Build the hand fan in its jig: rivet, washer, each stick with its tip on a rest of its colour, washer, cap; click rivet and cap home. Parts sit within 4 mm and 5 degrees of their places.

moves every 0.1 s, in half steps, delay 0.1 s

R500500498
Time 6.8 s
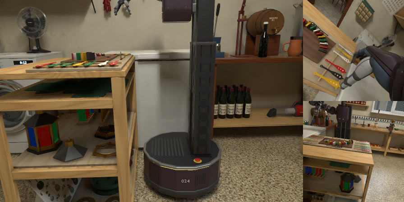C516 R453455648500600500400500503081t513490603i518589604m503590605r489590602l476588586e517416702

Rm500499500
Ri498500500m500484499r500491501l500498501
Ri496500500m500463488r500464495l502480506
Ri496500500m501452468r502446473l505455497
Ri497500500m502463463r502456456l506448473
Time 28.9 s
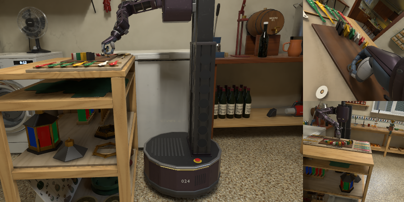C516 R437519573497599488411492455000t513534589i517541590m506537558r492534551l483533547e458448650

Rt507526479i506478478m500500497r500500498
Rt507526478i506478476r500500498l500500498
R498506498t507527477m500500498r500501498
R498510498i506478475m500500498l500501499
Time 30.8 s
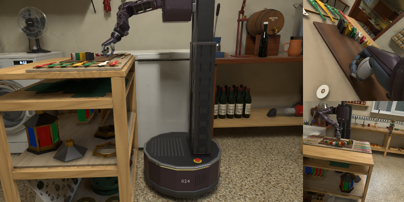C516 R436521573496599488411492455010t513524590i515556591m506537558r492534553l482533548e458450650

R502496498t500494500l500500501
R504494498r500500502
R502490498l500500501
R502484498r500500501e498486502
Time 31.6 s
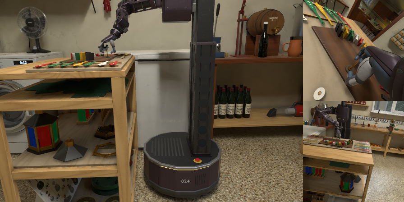C516 R436515573496599488411492455025t514514590i513565591m505537563r492534555l482533550e457444651

R502458502496500506500
R502462502493500512500
R504468504489500521500l500499500
R504476506487500525500
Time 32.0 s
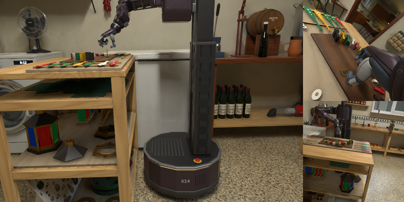C516 R436507574491599485412485455025t514514590i513565591m505537563r492534555l482533550e458442654

R506484506487500525500e512524527
R504488506487500523500e511524521
hold
R502498500496500506500
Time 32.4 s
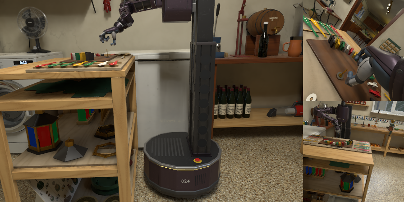C516 R437504575476594477415468457025t514514590i513565591m505537563r492534555l482532550e460446659

hold
hold
hold
Rt503501501i500502501
Rt522513503i500516505m500501513r500499506l500500501
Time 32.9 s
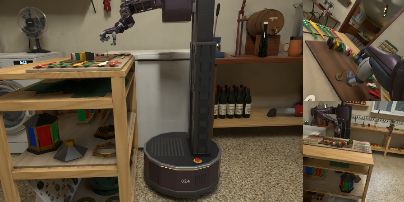C516 R437504575475594476416467457025t514514591i513566592m505537563r492534555l482532550e460446659

Rt538531497i502533504m498522537r499506527l500500512
Rt540547485i507546493m498566538r495539545l494519534
Rt522555473i508536488m499584514r494577529l485554531
Rt499548471i507520488m501572486r495578503l484565512
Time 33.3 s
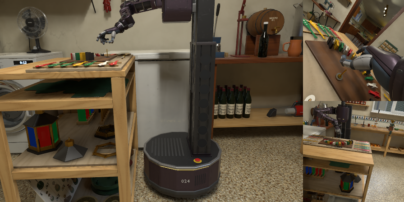C516 R437504575475594476416467457033t560556581i519611590m502592606r489567601l478549583e460446659

Rt489530481i504508493r497550485l488550492
Rt491512492i501500500m500511491l496521489
Rt496497503i495482515m499484511r500497502l499505497
Rt495483510i492454524m499442517r502464514l501488507
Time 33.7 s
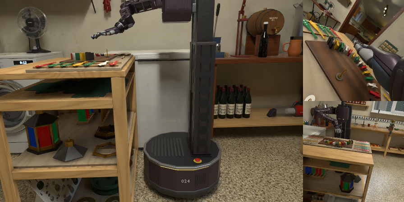C516 R437504575475594476416467457022t550585563i521614588m503624590r486616588l466598576e460446659

Rt486471511i493432518m501416491r505427499l509451507
Rt475463504i497443507m502430466r506427468l514437483
Rt475467496m502464462r504454459l512451469
Rt483480496i501486497r502486470l508481469
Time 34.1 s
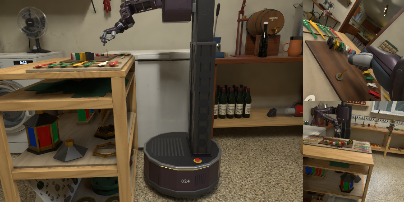C516 R437504575475594476416467457000t525545571i514546606m505537569r492534564l479533561e460446659

Rt491489497i500495499l504497486
Rt496495498i500496499m500500495r500499494l501500495
R502504498i500496499r500500496l500500496
R504512498i500498499l500500497
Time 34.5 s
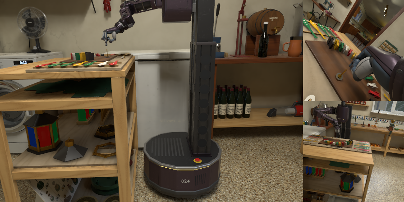C516 R437504575475594476416467457000t519538568i514541605m505537563r492533557l481533552e460446659

R506518498i500499500
R506516498
R504512498t499500500
R502508498
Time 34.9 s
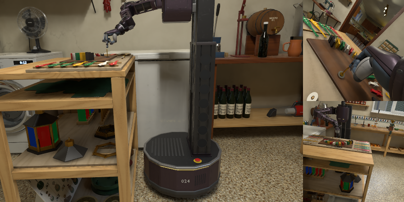C516 R437507575475594476416467457000t518537568i514540605m505537562r492534556l481533550e461449658

R502508498
R500508498
R500510498
R500512498
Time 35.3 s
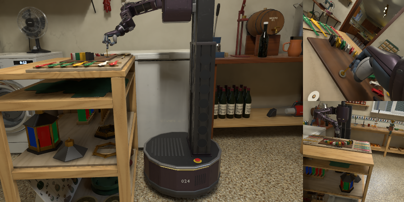C516 R437508575475594476416467457000t517537568i514541605m505537562r492534556l481533550e461450658

R502516498
R500520498
R500522500
hold
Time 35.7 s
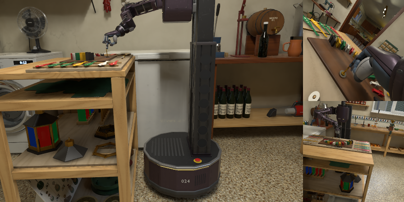C516 R437508575474593476416465458000t517537568i514545606m505537562r492534556l481533550e461451658

R500520500
hold
hold
Ri501493498
